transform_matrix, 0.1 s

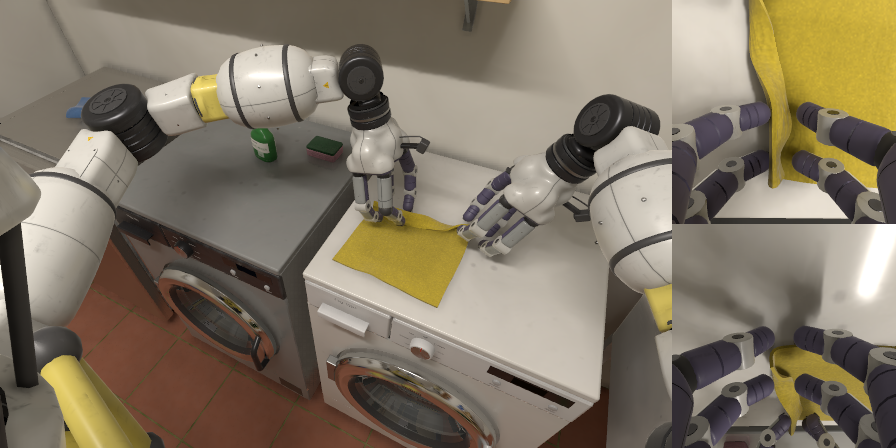R 873 52 44, -11 41 -91, -97 -25 0, 19, tips 29 -22 233, 29 23 234, -29 24 233, -29 -24 233. L 798 240 41, 6 -25 -97, -97 -25 0, 27, tips 30 25 234, 29 -27 234, -29 -27 233, -29 22 233. Camera 230 -129 704, 49 48 -73, 67 -74 -4
right matrix: 0.230 -0.967 -0.108 0.873 -0.876 -0.254 0.410 0.052 -0.425 0.000 -0.905 0.044; gripper: 0.019; thumb: 0.029 -0.022 0.233; index: 0.029 0.023 0.234; middle: -0.029 0.024 0.233; ring: -0.029 -0.024 0.233
left matrix: 0.238 -0.969 0.064 0.798 -0.936 -0.246 -0.252 0.240 0.260 0.000 -0.966 0.041; gripper: 0.027; thumb: 0.030 0.025 0.234; index: 0.029 -0.027 0.234; middle: -0.029 -0.027 0.233; ring: -0.029 0.022 0.233

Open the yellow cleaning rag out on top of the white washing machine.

right matrix: 0.231 -0.967 -0.104 0.896 -0.875 -0.254 0.412 0.058 -0.425 -0.004 -0.905 0.052; gripper: 0.036; thumb: 0.029 -0.030 0.235; index: 0.029 0.031 0.235; middle: -0.029 0.033 0.235; ring: -0.029 -0.032 0.235
left matrix: 0.237 -0.969 0.065 0.819 -0.936 -0.246 -0.252 0.245 0.260 -0.001 -0.966 0.048; gripper: 0.038; thumb: 0.030 0.032 0.235; index: 0.029 -0.031 0.235; middle: -0.029 -0.032 0.235; ring: -0.029 0.032 0.235
